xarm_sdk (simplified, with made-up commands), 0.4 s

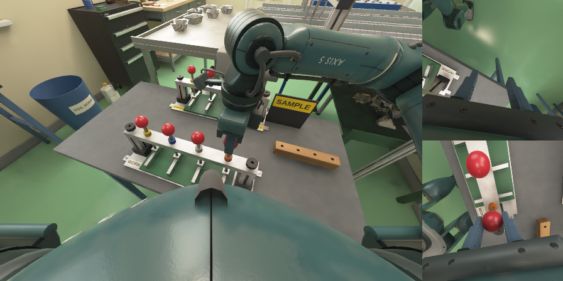R 314 -50 205, -1 1 -100, 94 -35 -1, 35. L 241 473 231, 0 0 -100, 0 100 0, 54. Base. Head 0 52. Camera 105 0 478, 62 0 -78, 0 -100 0
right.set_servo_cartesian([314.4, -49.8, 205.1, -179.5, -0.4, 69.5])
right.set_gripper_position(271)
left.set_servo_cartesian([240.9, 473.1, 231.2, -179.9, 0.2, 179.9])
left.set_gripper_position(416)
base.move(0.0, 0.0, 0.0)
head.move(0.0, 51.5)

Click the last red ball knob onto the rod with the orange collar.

right.set_servo_cartesian([314.6, -49.9, 194.9, -179.5, -0.4, 69.6])
right.set_gripper_position(2)
left.set_servo_cartesian([240.9, 472.9, 231.3, -179.9, 0.2, 179.9])
base.move(0.1, 0.2, 0.0)
